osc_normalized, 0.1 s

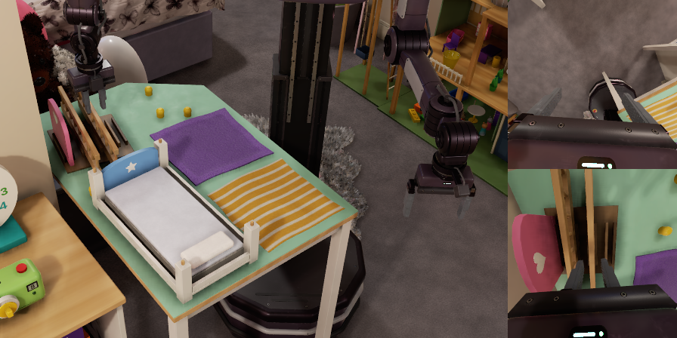R 37 -559 864, 0 0 -100, -52 85 0, 30. L 450 264 909, 0 -1 -100, 0 -100 1, 110. Base. Camera 1531 -169 1964, -75 2 -66, 0 100 4

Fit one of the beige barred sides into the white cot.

[-0.013, -0.006, 0.001, 0.001, 0.001, -0.025, 0.45, 0.000, 0.000, 0.000, 0.000, 0.000, 0.000, -1.00, 0.000, 0.000, 0.000]
